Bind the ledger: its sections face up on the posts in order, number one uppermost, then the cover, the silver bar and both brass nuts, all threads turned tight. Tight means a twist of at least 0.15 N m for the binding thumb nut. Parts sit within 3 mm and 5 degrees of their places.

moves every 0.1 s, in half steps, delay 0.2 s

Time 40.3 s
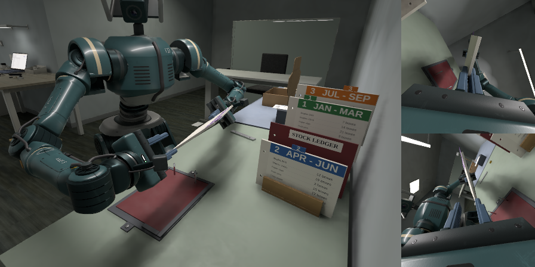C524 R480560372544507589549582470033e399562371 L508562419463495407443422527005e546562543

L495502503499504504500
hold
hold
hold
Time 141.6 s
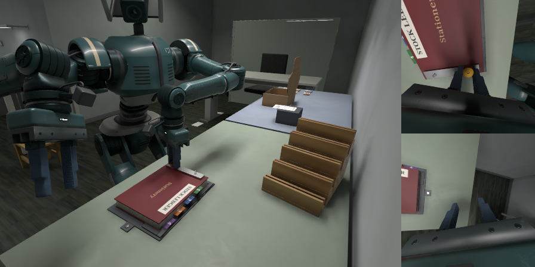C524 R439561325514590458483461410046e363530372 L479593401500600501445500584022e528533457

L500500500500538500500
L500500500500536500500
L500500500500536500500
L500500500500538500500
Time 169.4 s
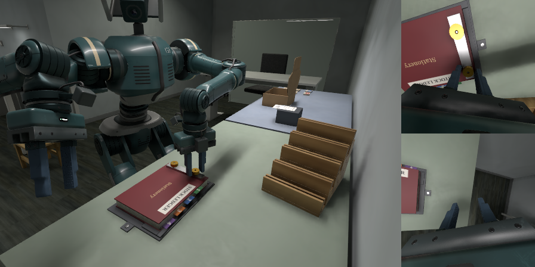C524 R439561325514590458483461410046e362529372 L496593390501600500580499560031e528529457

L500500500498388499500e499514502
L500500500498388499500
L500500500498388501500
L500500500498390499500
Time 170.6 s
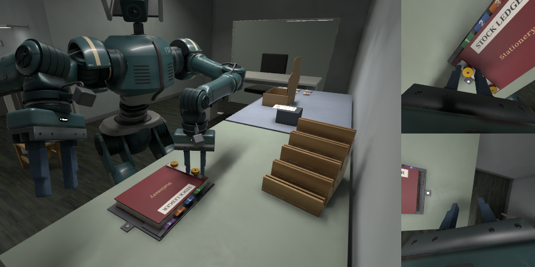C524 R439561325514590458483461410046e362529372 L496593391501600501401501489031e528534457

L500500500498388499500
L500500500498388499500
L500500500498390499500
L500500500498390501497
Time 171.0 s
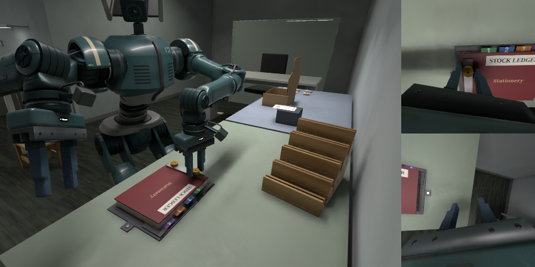C524 R439561325514590458483461410046e362529372 L496593391501600501434502425031e528535457

L500500500498388501500
L500500500498396499500
L500500500500436500500
L498500499500476500500
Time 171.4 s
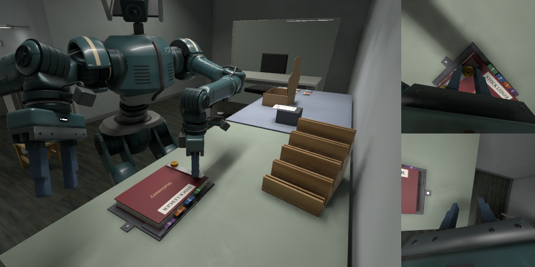C524 R439561325514590458483461410046e362529372 L496593391501600500520500402028e528537458

hold
L500500500
L502500501500510500492
L500500500500548500500
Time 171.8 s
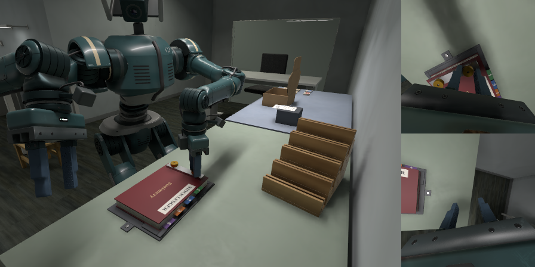C524 R439561325514590458483461410046e362529372 L496593390501600500530500405028e528537457

L500500500502588501500
L500500500502606501500
L500500500502610499500
L500500500502612499500
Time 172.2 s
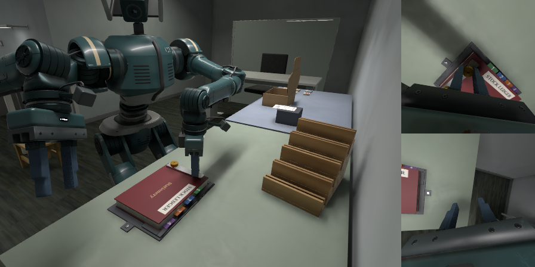C524 R439561325514590458483461410046e362529372 L496593391501600501486501401022e528536457

L500500500502612501500
L500500500502612501500
L500500500502612501500
L500500500502612501500
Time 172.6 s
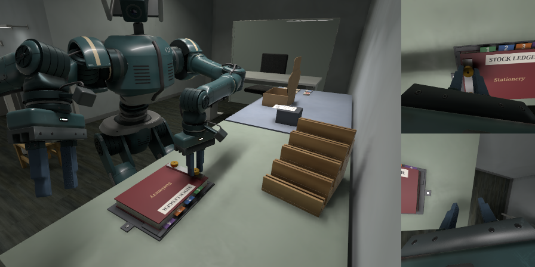C524 R439561325514590458483461410046e362529372 L496593391501600501412501453022e528534457

L500500500500612500500
L500500500500612500500
L500500500502610499500
L500500500502610499500
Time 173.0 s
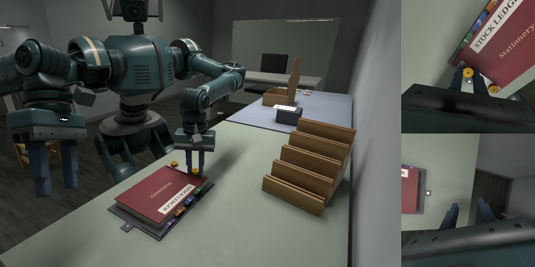C524 R439561325514590458483461410046e362529372 L496593391501600500403501524022e528532457

L500500500502612501500
L500500500502612501500
L500500500502612501500
L500500500502612501500
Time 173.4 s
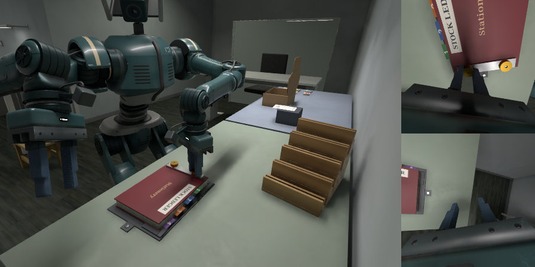C524 R439561325514590458483461410046e362529372 L496593391501600500453500588022e528531457

L500500500502612501500
L500500500502612499500
L500500500502612499500
L500500500502610501500
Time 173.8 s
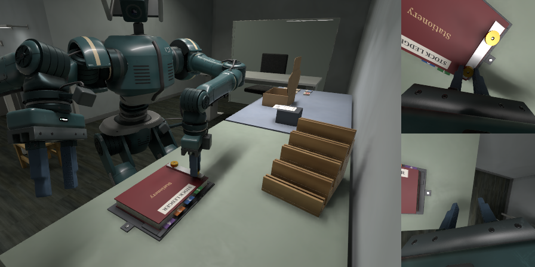C524 R439561325514590458483461410046e362529372 L496593391501600500534499594022e528530457

L500500500502610501500
L500500500502612501500
L500500500502598499500
L500500500500518500500
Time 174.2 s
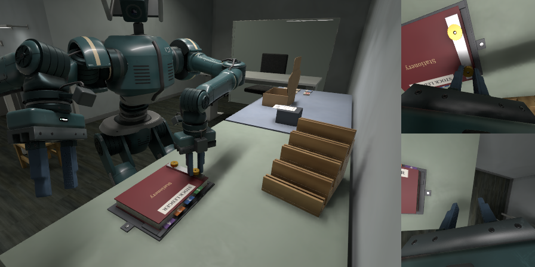C524 R439561325514590458483461410046e362529372 L496593391501600500592499538022e528529457

L500500500498434499510
L500500500498396499500
L500500500500390500500
L500500500498390499500
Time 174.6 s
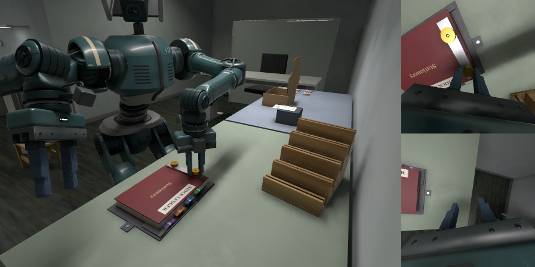C524 R439561325514590458483461410046e362529372 L496593391501600500591499542028e528529457

L500500500498388499500e501510502
L500500500498388501500
L500500500498388501500
L500500500498388499500
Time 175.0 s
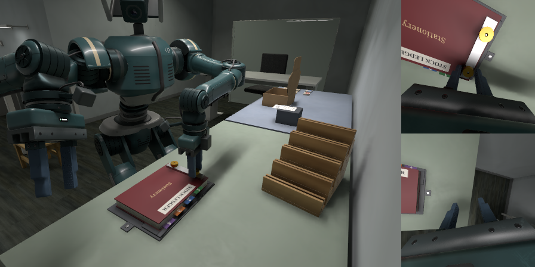C524 R439561325514590458483461410046e362530372 L496593391501600501530499595032e528530457

L500500500498388499500
L500500500498390499500
L500500500498390501500
L500500500498388501500
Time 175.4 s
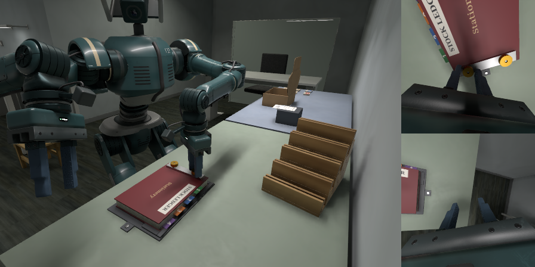C524 R439561325514590458483461410046e363530372 L496593390502600500449500586032e528531457

L500500500498388499500
L500500500498388499500
L500500500498388499500
L500500500500390500500
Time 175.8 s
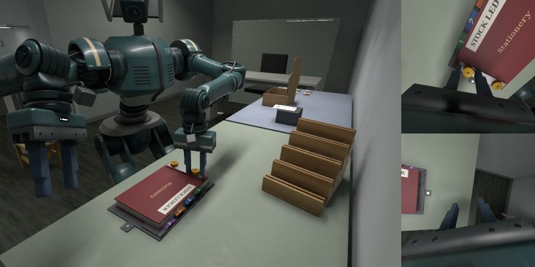C524 R439561325514590458483461410046e363530372 L496593390501600500402501520032e528532457

L500500500498390501500
L500500500498388501500
L500500500498388499500e498514501
L498500499498390499500
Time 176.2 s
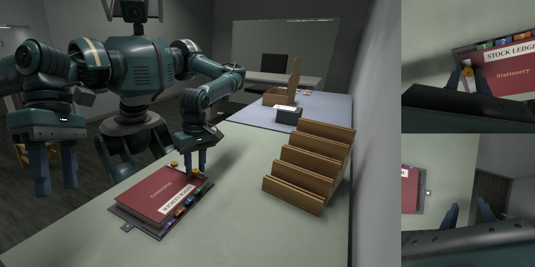C524 R439561325514590458483461410046e363530372 L496593391501600500420501440032e528533457

L500500500498390499497
L502500501498388499500
L500500500499396502500
L500500500499434502500
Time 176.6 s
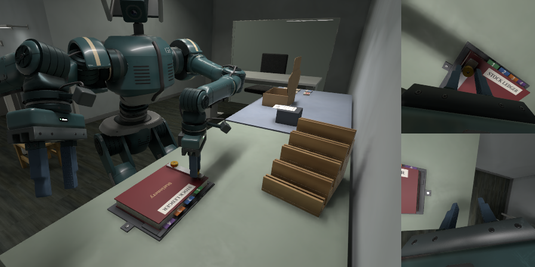C524 R439561325514590458483461410046e362529372 L496593390502600500490500400029e528536457

L500500500500476500500
hold
hold
hold
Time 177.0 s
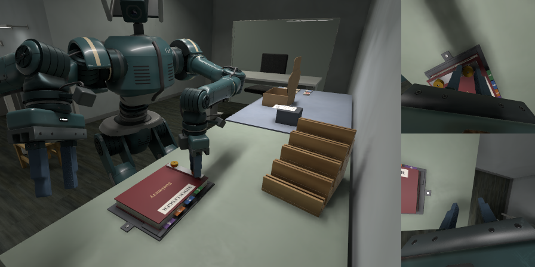C524 R439561325514590458483461410046e362529372 L496593391501600501530500405029e528537457

hold
L500500500500546500491
L500500500502594501500
L500500500502610499500
L500500500501610498500
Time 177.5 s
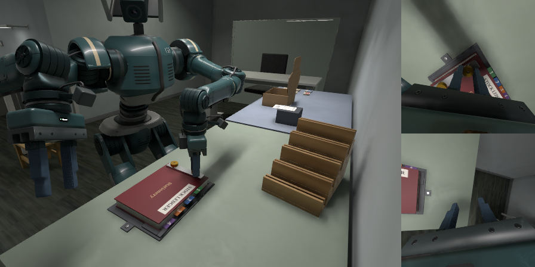C524 R439561325514590458483461410046e362529372 L496593391501600500507500400023e528536457

L500500500502612501500
L500500500502612501500
L500500500502612501500
L500500500502612499500
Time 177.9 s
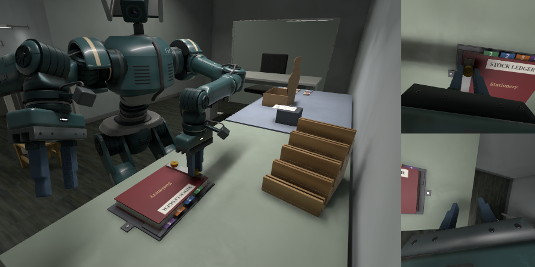C524 R439561325514590458483461410046e363529372 L496593391501600500423501436023e528534457

L500500500502612499500
L500500500502612501500
L500500500502612501500
L500500500502610501500
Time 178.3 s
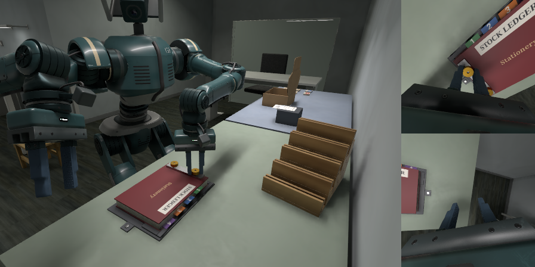C524 R439561325514590458483461410046e363529372 L496593391502600501400502504023e528533457

L500500500502610501500
L500500500502612501500
L500500500502612501500
L500500500502612501500
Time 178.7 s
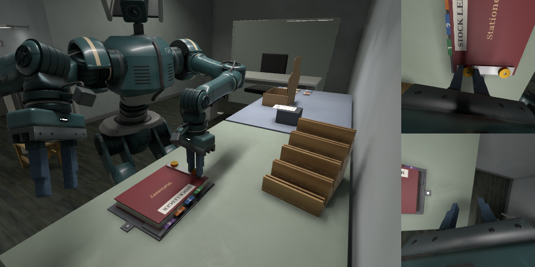C524 R439561325514590458483461410046e363529372 L496593391501600501435500576023e528531457

L500500500502612501500
L500500500502612501500
L500500500502612501500
L500500500502610499500
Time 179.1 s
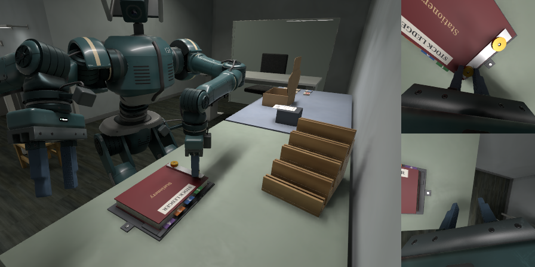C524 R439561325514590458483461410046e362529372 L496593390501600500524500597023e528530457

L500500500502610499500
L500500500502612499500
L500500500502612501500
L500500500502596501500
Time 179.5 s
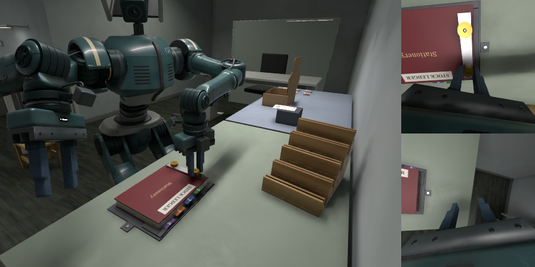C524 R439561325514590458483461410046e362529372 L496593390501600500583499556023e528530457

L500500500500518500500
L500500500500436500509
L500500500500396500500
L500500500498388499500
